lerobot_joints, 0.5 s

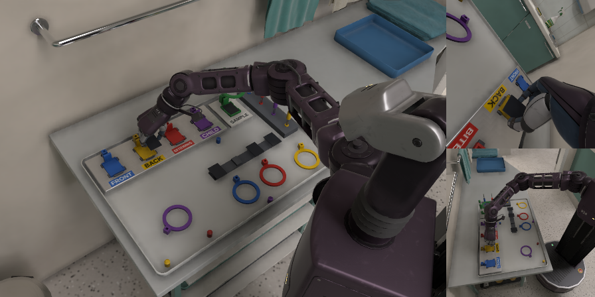R joints 71 57 -89 69 115 -44 -68, 571 -308 828, 17 -10 -98, 49 87 0, 21, tips 12 15 105, 12 61 105, 5 37 60, -8 34 53, -18 33 48. Torso joints 635. Base. Camera 160 342 1684, 19 -63 -76, -93 -37 7
{"j1.pos": 71.4, "j2.pos": 56.7, "j3.pos": -88.7, "j4.pos": 68.5, "j5.pos": 115.3, "j6.pos": -43.6, "j7.pos": -68.2, "grip.pos": 26, "thumb_x.pos": 12.4, "thumb_y.pos": 15.4, "thumb_z.pos": 104.6, "index_x.pos": 12.5, "index_y.pos": 61.3, "index_z.pos": 105.1, "middle_x.pos": 5.1, "middle_y.pos": 36.6, "middle_z.pos": 59.9, "ring_x.pos": -8.2, "ring_y.pos": 34.2, "ring_z.pos": 53.4, "little_x.pos": -17.5, "little_y.pos": 33.4, "little_z.pos": 48.4, "t1.pos": 634.7, "forward.pos": 0.0, "left.pos": 0.0, "turn_left.pos": 0.0}

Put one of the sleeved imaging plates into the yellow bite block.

{"j1.pos": 68.5, "j2.pos": 50.7, "j3.pos": -87.7, "j4.pos": 60.0, "j5.pos": 117.5, "j6.pos": -42.1, "j7.pos": -74.2, "grip.pos": 22, "thumb_x.pos": 12.5, "thumb_y.pos": 17.6, "thumb_z.pos": 104.4, "index_x.pos": 12.6, "index_y.pos": 58.9, "index_z.pos": 104.7, "middle_x.pos": 5.0, "middle_y.pos": 36.6, "middle_z.pos": 59.8, "ring_x.pos": -8.3, "ring_y.pos": 34.2, "ring_z.pos": 53.1, "little_x.pos": -17.2, "little_y.pos": 33.5, "little_z.pos": 48.4, "t1.pos": 634.5, "forward.pos": -0.1, "left.pos": 0.1, "turn_left.pos": 0.0}
